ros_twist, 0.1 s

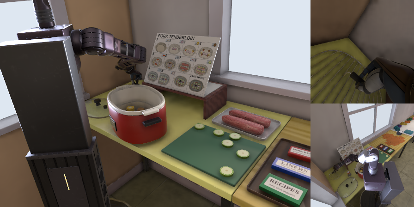R 605 -280 52, 0 0 -100, 78 -62 0, 4, tips 13 27 104, 13 51 105, 5 36 63, -8 34 56, -17 33 50. Base. Camera -962 -400 628, 90 0 -43, -4 -100 -8

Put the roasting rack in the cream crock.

twist: {linear: {x: 0.000, y: 0.000, z: 0.000}, angular: {x: 0.00, y: 0.00, z: 0.00}}
gripper: {position: 0.000}
thumb: {thumb_x: 0.007, thumb_y: 0.044, thumb_z: -0.015}
index: {index_x: 0.001, index_y: -0.029, index_z: -0.017}
middle: {middle_x: 0.000, middle_y: 0.000, middle_z: -0.011}
ring: {ring_x: 0.000, ring_y: 0.000, ring_z: -0.011}
little: {little_x: 0.000, little_y: 0.000, little_z: 0.000}
cmd_vel: {linear: {x: 0.000, y: 0.000}, angular: {z: 0.00}}
